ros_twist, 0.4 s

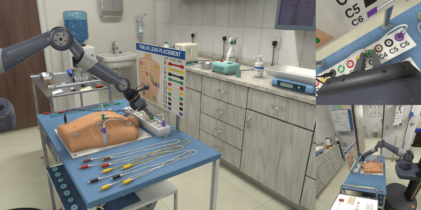R 776 -185 67, 60 -16 -79, -25 -97 0, 21. Base. Camera 103 -1300 563, 51 79 -32, 84 -55 -1

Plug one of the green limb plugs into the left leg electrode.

twist: {linear: {x: -0.029, y: 0.035, z: 0.146}, angular: {x: -0.21, y: 0.01, z: 0.23}}
gripper: {position: 0.021}
cmd_vel: {linear: {x: 0.000, y: 0.000}, angular: {z: 0.000}}
